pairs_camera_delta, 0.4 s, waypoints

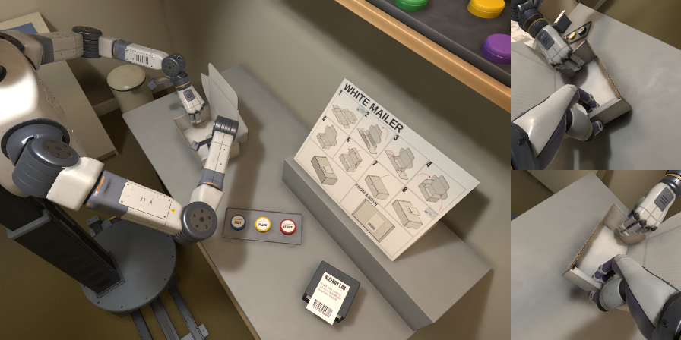R -136 -46 1202, 12 68 72, -52 -57 63, 4, tips 15 33 124, 22 51 123, 4 51 122, -10 43 53, -22 41 51. L -250 -199 1298, -3 49 87, -57 -72 39, 3, tips 15 -33 123, 22 -52 121, 6 -52 120, -10 -43 54, -22 -42 51. Base. Camera 997, 0 -57 -82

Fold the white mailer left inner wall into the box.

R: position x=-2 y=+6 z=+8 rotation rx=-0.4 ry=-0.9 rz=+0.8 grip=-4 thumb thumb_x=+5 thumb_y=+35 thumb_z=-16 index index_x=-2 index_y=-10 index_z=-4 middle middle_x=+1 middle_y=-9 middle_z=-5 ring ring_x=+0 ring_y=+0 ring_z=+3 little little_x=+1 little_y=+0 little_z=+0 | L: position x=+1 y=+18 z=+20 rotation rx=+2.5 ry=-2.8 rz=+1.9 grip=-3 thumb thumb_x=+3 thumb_y=-22 thumb_z=-8 index index_x=+0 index_y=+0 index_z=+1 middle middle_x=+0 middle_y=+2 middle_z=+0 ring ring_x=+0 ring_y=+0 ring_z=+2 little little_x=+1 little_y=+0 little_z=+1 | base forward=+0 left=+0 turn_left=+0.0
